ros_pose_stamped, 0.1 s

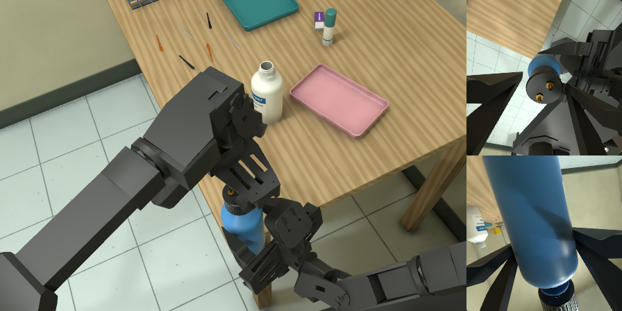R 332 64 147, 83 49 -28, -51 86 2, 61. L 334 60 232, -5 -1 -100, -94 -34 5, 59. Camera 58 99 772, 53 -7 -85, -27 -96 -8
right_pose: {position: {x: 0.3316, y: 0.0641, z: 0.1475}, orientation: {x: -0.202, y: 0.773, z: 0.167, w: 0.578}}
right_gripper: {position: 0.0615}
left_pose: {position: {x: 0.3336, y: 0.0603, z: 0.2323}, orientation: {x: 0.820, y: -0.572, z: -0.015, w: 0.018}}
left_gripper: {position: 0.0586}

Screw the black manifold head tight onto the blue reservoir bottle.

right_pose: {position: {x: 0.3316, y: 0.0639, z: 0.1473}, orientation: {x: -0.201, y: 0.773, z: 0.167, w: 0.577}}
right_gripper: {position: 0.0558}
left_pose: {position: {x: 0.3336, y: 0.0603, z: 0.2323}, orientation: {x: 0.821, y: -0.570, z: -0.015, w: 0.018}}
left_gripper: {position: 0.0341}
